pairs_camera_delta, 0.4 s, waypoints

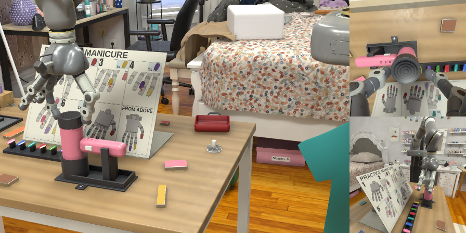R -256 -8 1150, 2 94 34, -89 -14 43, 68, tips 0 -47 176, 30 124 157, 0 45 178, -30 124 157. Base. Camera 558, -2 -94 -35

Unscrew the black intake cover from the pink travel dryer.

position x=+0 y=+0 z=-2 rotation rx=+1.0 ry=+43.6 rz=+16.1 grip=-1 thumb thumb_x=+0 thumb_y=+0 thumb_z=+0 index index_x=+0 index_y=+0 index_z=+0 middle middle_x=+0 middle_y=+0 middle_z=+0 ring ring_x=+0 ring_y=-1 ring_z=+1 | base forward=+0 left=+0 turn_left=+0.0
